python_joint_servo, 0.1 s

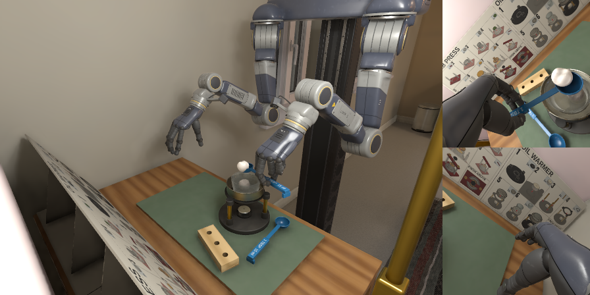R joints -35 16 42 107 -5 -79 -10, 503 -198 1003, 5 0 -100, 100 0 5, 95, tips 15 -9 124, 21 98 126, 4 103 125, -12 103 122, -28 103 103. L joints 11 17 -21 107 6 -86 1, 490 139 1015, -1 0 -100, -98 20 1, 11, tips 15 -33 124, 24 -59 126, 6 -59 125, -11 -42 56, -22 -42 51. Torso joints 717. Base. Camera 971 484 1364, -62 -67 -41, -73 68 -2
right.servo_j([-0.617, 0.280, 0.734, 1.866, -0.082, -1.382, -0.176])
right.gripper.move(0.095)
right.move_thumb(0.015, -0.009, 0.124)
right.move_index(0.021, 0.098, 0.126)
right.move_middle(0.004, 0.103, 0.125)
right.move_ring(-0.012, 0.103, 0.122)
right.move_little(-0.028, 0.103, 0.103)
left.servo_j([0.198, 0.293, -0.364, 1.873, 0.109, -1.505, 0.016])
left.gripper.move(0.011)
left.move_thumb(0.015, -0.033, 0.124)
left.move_index(0.024, -0.059, 0.126)
left.move_middle(0.006, -0.059, 0.125)
left.move_ring(-0.011, -0.042, 0.056)
left.move_little(-0.022, -0.042, 0.051)
torso.move(0.717)
base.move(0.000, 0.000, 0.000)

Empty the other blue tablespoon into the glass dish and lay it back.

right.move_index(0.021, 0.102, 0.125)
right.move_middle(0.004, 0.102, 0.125)
left.servo_j([0.169, 0.306, -0.409, 1.901, 0.004, -1.517, -0.005])
left.gripper.move(0.000)
left.move_thumb(0.018, -0.056, 0.115)
left.move_index(0.022, -0.046, 0.121)
left.move_middle(0.006, -0.050, 0.121)
left.move_little(-0.021, -0.041, 0.052)
